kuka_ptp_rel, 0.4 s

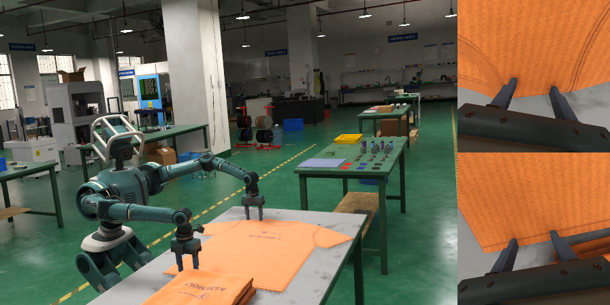R joints 98 35 -109 54 -76 83 -72, 603 -318 827, 0 0 -100, 100 -1 0, 60. L joints 105 33 -125 58 115 -76 108, 597 312 819, 0 1 -100, -100 0 0, 61. Torso joints 260. Base. Camera 1489 -1554 1512, -47 87 -16, 88 46 -9

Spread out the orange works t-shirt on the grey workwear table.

R: PTP_REL {A1 -0.36, A2 -0.04, A3 -0.02, A4 -0.09, A5 -0.08, A6 -0.34, A7 -0.03}
L: PTP_REL {A1 -0.39, A2 -0.01, A3 0.10, A4 -0.07, A5 -0.17, A6 0.26, A7 0.01}
